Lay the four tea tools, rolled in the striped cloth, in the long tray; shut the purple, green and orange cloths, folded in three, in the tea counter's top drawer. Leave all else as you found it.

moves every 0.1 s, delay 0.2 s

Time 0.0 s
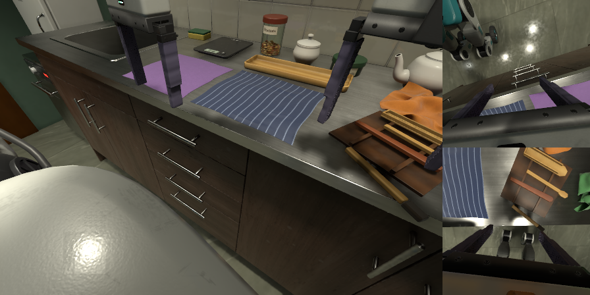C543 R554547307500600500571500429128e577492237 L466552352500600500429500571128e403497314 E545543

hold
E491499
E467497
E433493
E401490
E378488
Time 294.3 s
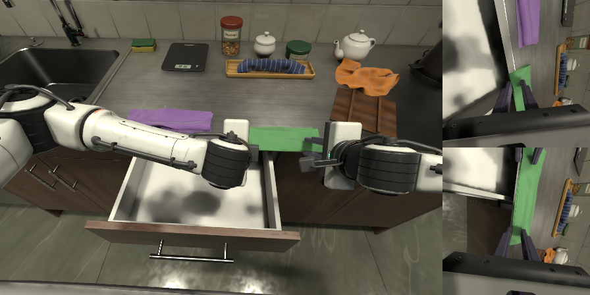C552 R560608337503571570505430571026e626543265 L516608339521570568504430571025e428553307 E503552

R500500500500500500496 L500500500500500500496
hold
R500500500500500500496 L500500500500500500496
hold
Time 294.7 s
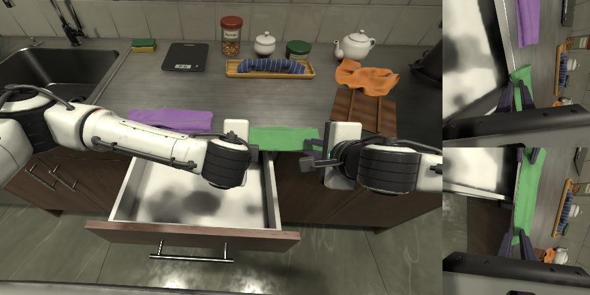C552 R560608337503571570505430571018e626543265 L516608339521570568504430571017e428553307 E503552

R500500500500500500496 L500500500500500500496
hold
R500500500500500500497 L500500500500500500497
hold
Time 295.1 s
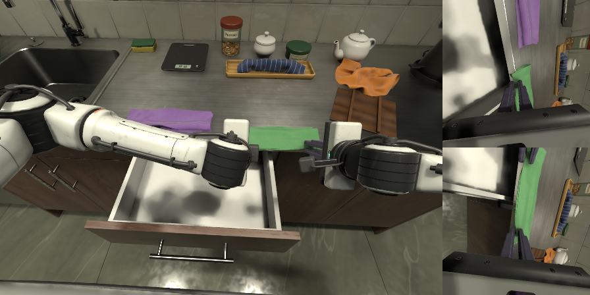C552 R560608337503571570505430571010e626543265 L516608339521570568504429571011e428553307 E503552

R500500500500500500497
L500501500500500500497
hold
hold
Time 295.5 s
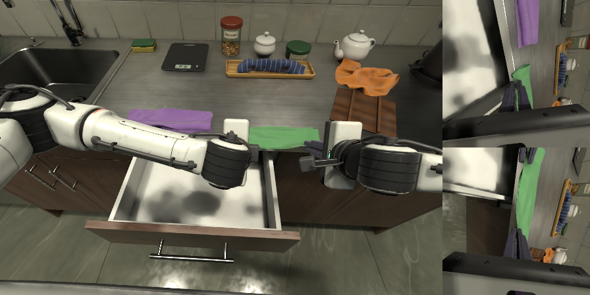C552 R560607338503570571504429570003e626543265 L516607340521569569504429570006e428553308 E503552

hold
R500502499499500500506
R500501499 L500501500498500500506
R500499498 L500499499
R500495498499500500500 L500496498
R500492497498500500500 L499493498
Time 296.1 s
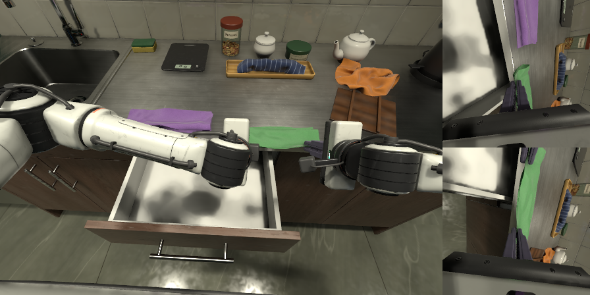C552 R560607337503571571504429571004e627542265 L516606339521570568504429571005e428552307 E503552

R500490497 L499490498498500500506
R499488497499500500500 L499489496
R498488496498500500500 L498487495498499500500
R496487494497500500500 L496486494497499501500
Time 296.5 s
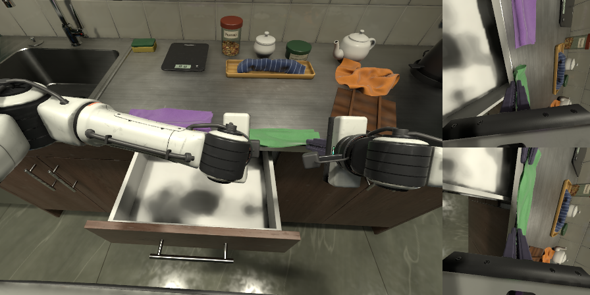C552 R559602336503572569504431572003e627540264 L516603338521571567504431572004e428550308 E503552

R494486492496500500500 L493486493495500501500
R491486490494500500500 L491487491494500500500e492489500
R488487489493500500500 L488487489494500500500e489489499
R484489490494500500500 L484489490494500501500e487491498
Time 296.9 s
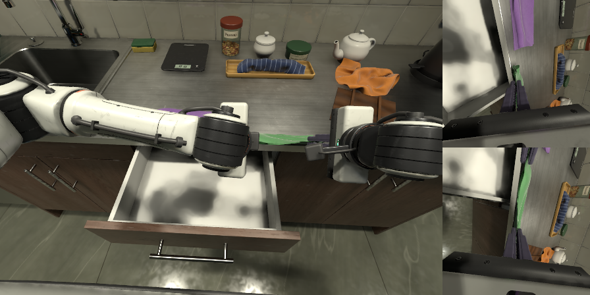C552 R557597332503577564504436577003e626537266 L513597335521576562504436577004e425546308 E503552

R480493492495500500500 L480493492494499501500e482493497
R473499495496500500500 L473499495496499501500
R466503498497500500500e471498533 L466503497497499502500
R462506499497500500500e468498534 L463506499497499502500
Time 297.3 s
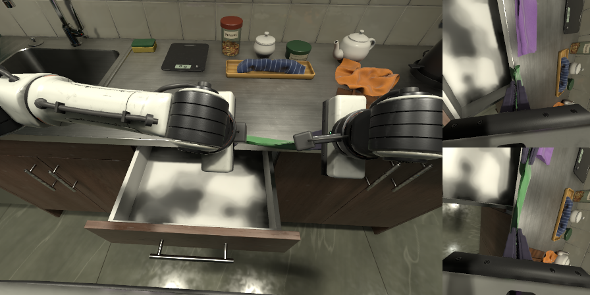C552 R546594329503582557504442582003e620534275 L502594331519581556504442582004e417543306 E503552

R462507499497500500500e464500532 L462507499498498503500
R463507499 L462508500498498503500
R463508500498500501500 L463508500498499503500
R465511502 L465511501498498502500
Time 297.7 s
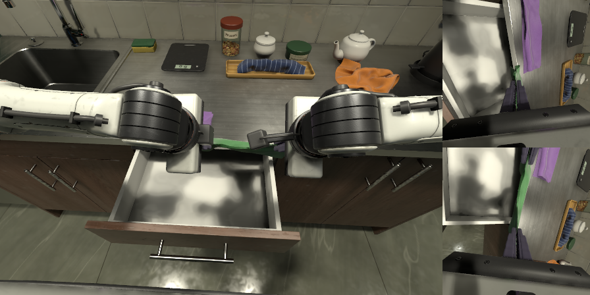C552 R531596328503584555504445583003e604534289 L487597331515583554505445583004e402543300 E503552

R469515503 L468515503499498502500
R474519504 L474520505500498503500
R478523506501500500500 L478524506501498503500
R480525507502500500500 L479526507502498503500
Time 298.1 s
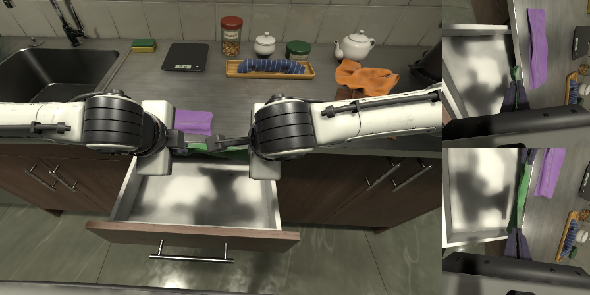C552 R518603330503584553505446584003e591539297 L474603332511584553504447584004e391545293 E503552

R481526507 L480525507502498503500
R485525507502500500500e484512504 L485524507502498503500
R491523508 L490523508
R495520508 L495520508501499502500
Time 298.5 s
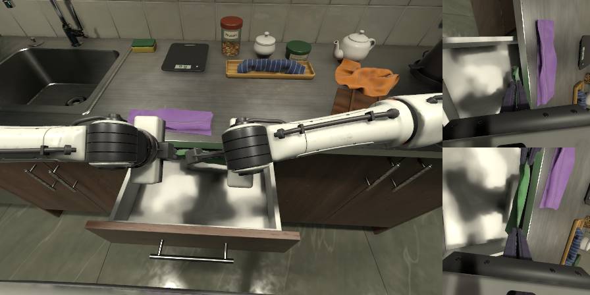C552 R509615333503583556505444583003e581545300 L465615335506583556504444583004e387550288 E503552

R499517508501499501500 L498517508501499502500
R501514507 L500514507e504504503
R501511505501500500500 L500511505501499501500e504502503
R500507503 L500506503
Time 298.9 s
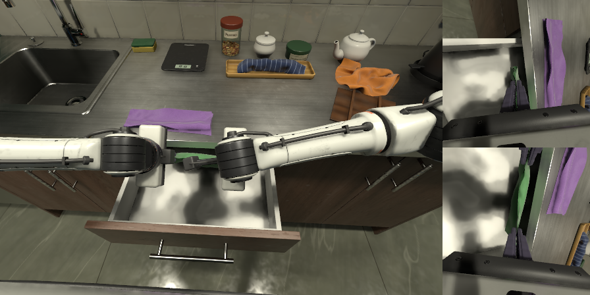C552 R508622336502582557505443582003e580549299 L464622338503583556505444583004e389553289 E503552

R500504502 L500505502
hold
hold
hold
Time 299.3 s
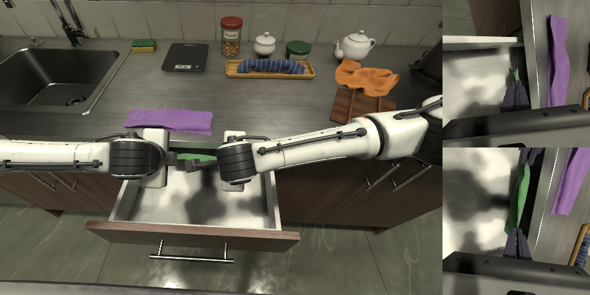C552 R508624337503582557505443582003e579551299 L464624340503582557504443582004e390554289 E503552

R500500500
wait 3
R500501499 L500501499
R500502498 L500502498
R500504496499500500500 L500504497499500500500
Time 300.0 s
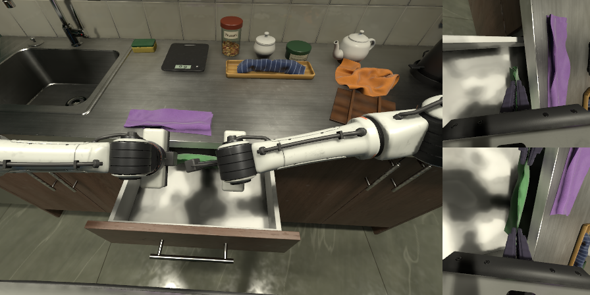C552 R508624337503582557505443582003e579551299 L464624339503582557504443582004e390554289 E503552

R500505495 L499505495
R500507494498500500500 L499507493498500500500
R500509492497500500500 L499509491498500500500
R500510490497500500500 L499510491497500501500
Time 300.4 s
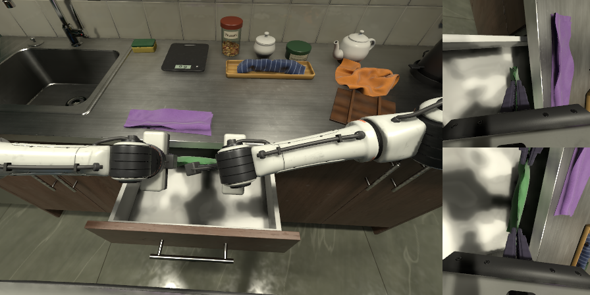C552 R508627335502583555505445583003e579552299 L464627337503583555504445583004e389555289 E503552

R499510489496500500500 L500510490496500501500
R499510489495500500500 L500510489495500500500
R500510490495500500500 L499511489495500500500
R500510490495500500500 L499510489495500500500
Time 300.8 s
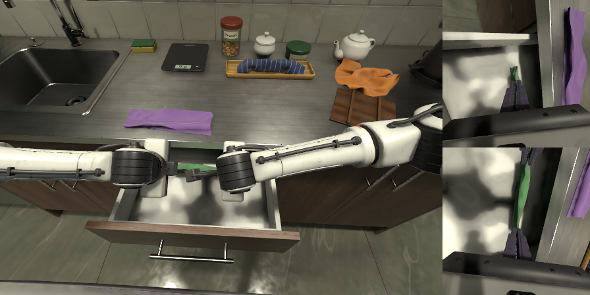C552 R508631331502586551505449586003e579554298 L464631333502586551505449586004e390556288 E503552

R500510490495500501500 L499510490495500501500
R499509490495500501500 L499509491494500501500
R500509491495500500500 L500509491494500500500
R500509491495500500500 L499509492495500500500
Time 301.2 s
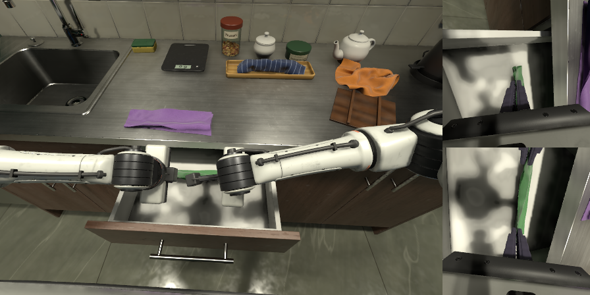C552 R507635326501590543505456590003e579556298 L464636328502590543505457590004e390557288 E503552

R499508491495500500500 L499508492496500500500
R500507494496500500500 L500507493496500500500
R500505495496500500500 L500506495497500500500
R500504497 L500504497498500500500
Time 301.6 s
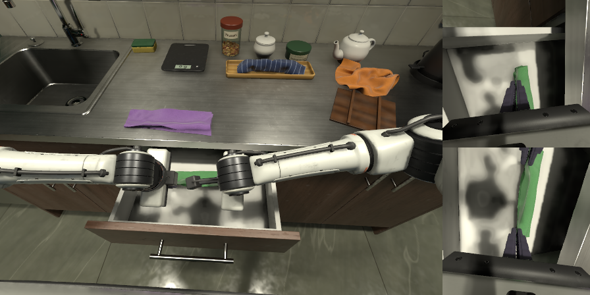C552 R507639323501593538505462592003e579558297 L463639325502593538505462592004e390558288 E503552

R500502498 L499502497
L499501499499500501500
hold
L500500500
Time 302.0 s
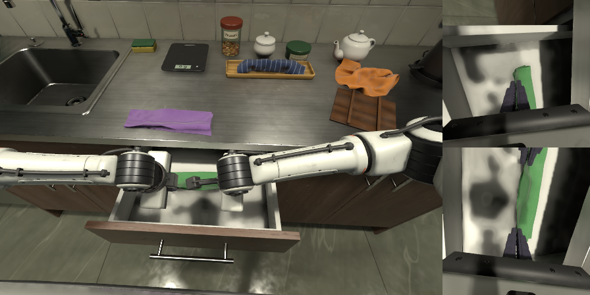C552 R507640322501593536505464593003e579559297 L463640324502593536505464593005e390558288 E503552

hold
R500500500500500500521 L500500500500500500519
hold
hold
hold
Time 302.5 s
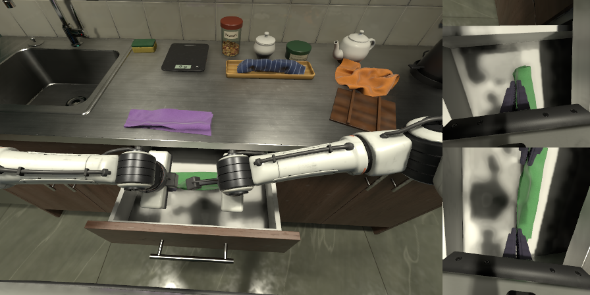C552 R507640322501593536505464593009e579559297 L463640324501593536506464593015e390558288 E503552

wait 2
R500500499 L500500499
R500500498 L500500498
R500500497 L500500497
R500500496 L500499496
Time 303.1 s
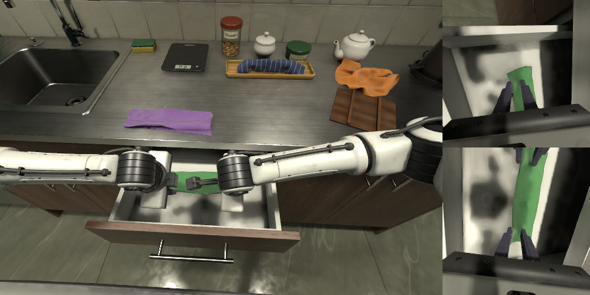C552 R507640322501593536505464593024e579559297 L463640324501593536506464593024e390558288 E503552

R500498495499500500500e499496502 L500498495
R500494494 L500494494499500500500
R499490494498500500500 L499490494498500500500e497492501
R500486495497500500500 L499485495497500500500
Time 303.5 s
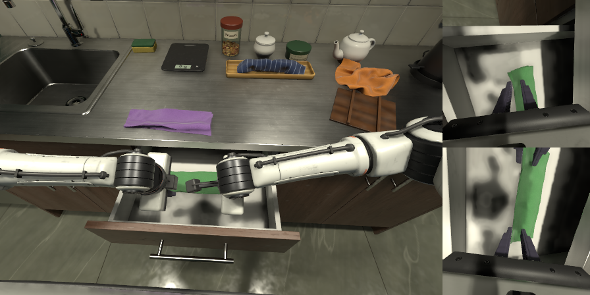C552 R507639320501594535505465593024e579557297 L463639322501594535505465593024e390558288 E503552

R500481496496500500500 L500481495496500500500
R498473498496500500500 L498474498495500500500
R496466500495500500500 L496466501495499500500
R495461503494500500500 L494461503494499501500
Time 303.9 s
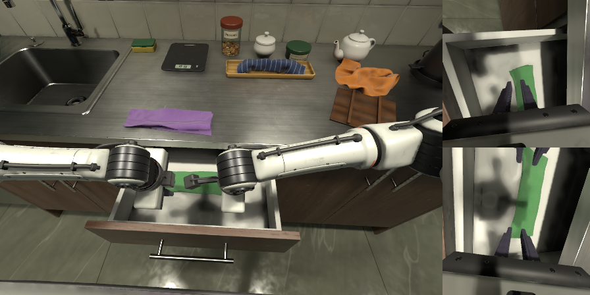C552 R507631318501595531505469595024e580553298 L463632319501595531505469595024e388553288 E503552

R494459506493500500500 L493459506494500501500
R491461512494500501500 L490461512494500500500
R487465518496500502500 L486465518494500500500
R483469525497499503500 L482469525494500501500
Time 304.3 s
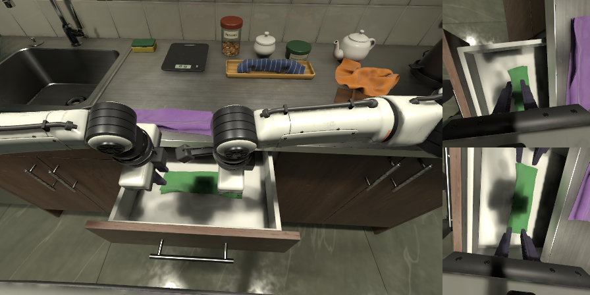C552 R504612320500598522505478597024e579544300 L459612323501598522505478597024e386544288 E503552

R480472530497499504500 L480473530495500501500e499482501
R479475532498500505500e482486504 L479475533495500500500e502485503
R480477532498500504500 L480476533495500500500
R482485532499499504500 L483486531496500500500
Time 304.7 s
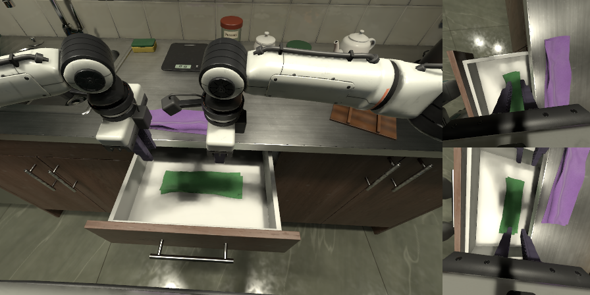C552 R497601331496598517505483598024e572538302 L452601333500599514505486599024e385536289 E503552

R485497531499499503500 L486497530497500501500
R487504531499500503500 L487504531498500501500
R488508530499500503500 L489507531499500501500
R489509529499500502500 L490509529499500500500
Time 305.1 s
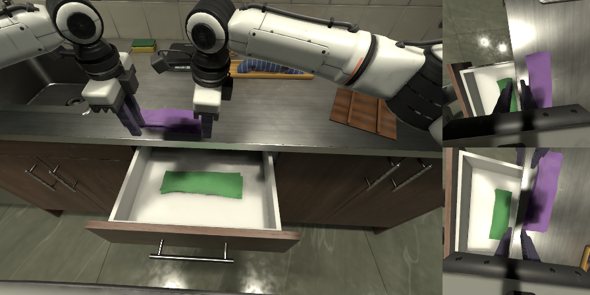C552 R490596345490599514505487599024e562537303 L445596347500600507506493600024e390536292 E503552

R490509527500500502500 L491509527499499500500
R491508523500500502500 L492507523499499501500
R493506519500500501500 L494505518499500501500
R495504513 L496503512
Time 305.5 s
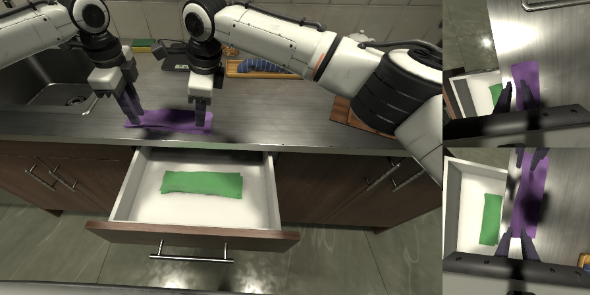C552 R485600357487599511505489599024e552539303 L441600359500600504505496600024e396537297 E503552

R497502507 L497502507
R499501503 L498501504
L500501501500500500500
R501501501500500500500
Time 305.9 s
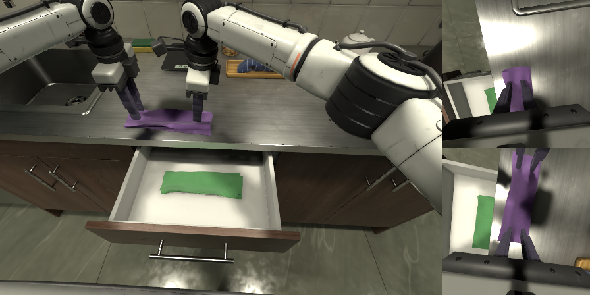C552 R483601361487598511505490599024e546539302 L439601364500600503505497600024e399538299 E503552

L500500500
R500500500
hold
R499501501 L500501500
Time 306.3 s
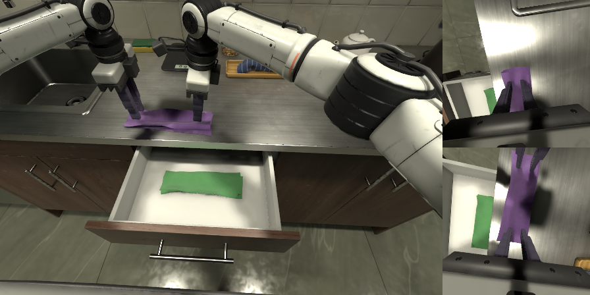C552 R483601362487598511505490599024e546539302 L439601364500600503505497600024e399538299 E503552

R500502502 L500503501
R500504503 L500506503499500500500
R500506505500500499500 L500507504498500500500
R500507505 L501508503498500500500
R500507504 L500509503498500500500
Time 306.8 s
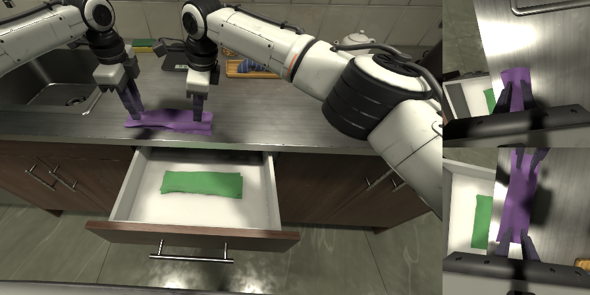C552 R483603363487599511505490599024e544539302 L439603365500600502505498600024e400539300 E503552

R501506503 L500507502
R500505502 L500505501
L500503500
R499502500 L500502500
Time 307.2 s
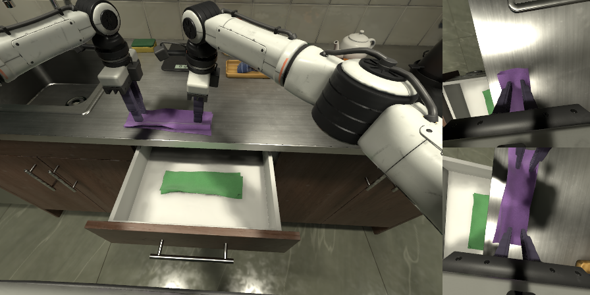C552 R483605364487599511505490599024e542540301 L439606366500600500505500600024e402540301 E503552

L500501500
hold
hold
hold
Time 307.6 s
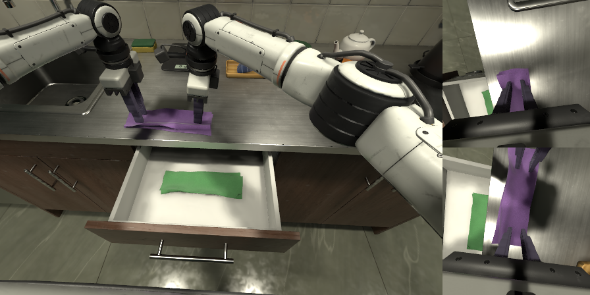C552 R483606365487599511505490599024e541540301 L439607366500600500505500600024e402540301 E503552

hold
R500501500
L500501500
hold
R500501500 L500500500
hold
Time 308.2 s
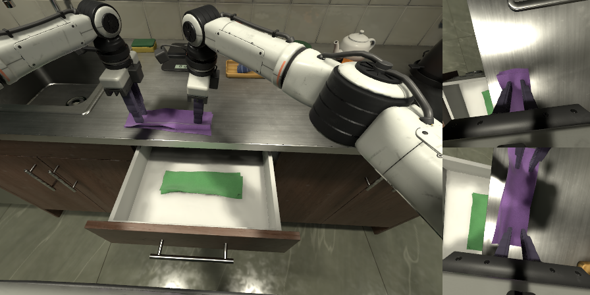C552 R483606365487599511505490599024e541541301 L439607366500600500505500600024e402540301 E503552

hold
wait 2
R500500499 L500500498
R500501496 L500500496
R500501493 L499500494
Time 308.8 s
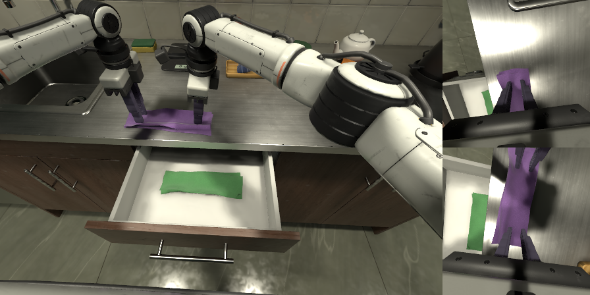C552 R483607364487599511505490599024e542541301 L439607366500600500505500600024e402540300 E503552

R499501492 L500500492
R499501491 L500500490
R499501489 L499501489
R500502488 L499501488
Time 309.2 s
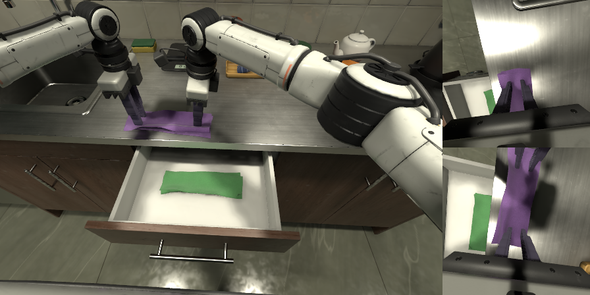C552 R483607361487599511505489599024e546542302 L439607362500600500505500600024e399541299 E503552

R500502489 L499500488
R500502489 L500500488
R499502489 L500501489
R499503488 L500501489
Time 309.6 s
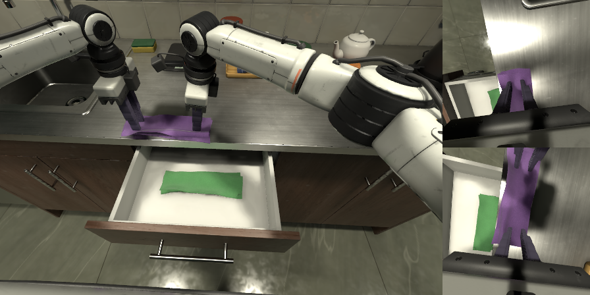C552 R483607356487599511505489599024e550543302 L439607357500600500505500600024e395541296 E503552

R500503489 L499501489
R500503491 L499502491
R499503493 L499502493
R499502495 L500503495
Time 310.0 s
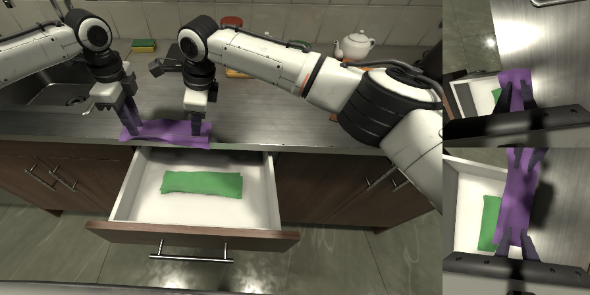C552 R482607352487599511505489599024e553544303 L439608353500600500505500600023e392541294 E503552

R500502497 L500503497
hold
hold
R500501500 L500501499
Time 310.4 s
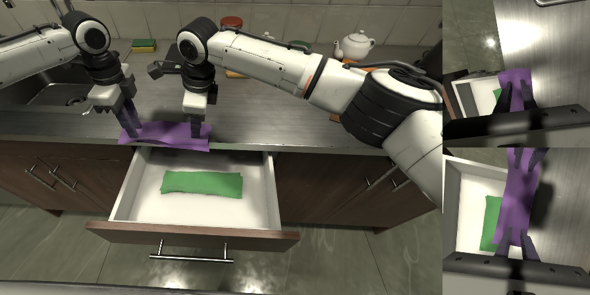C552 R482607351487599511505489599024e554544303 L438608351500600500505500600023e391541293 E503552

R500500500 L500500499
R500497500 L500497500
R500493499 L500494500
R499491498502500499500 L500492499503500500500
R499491496504500499500 L499491496506500500500
R500493492508500499500 L498492494511500499500
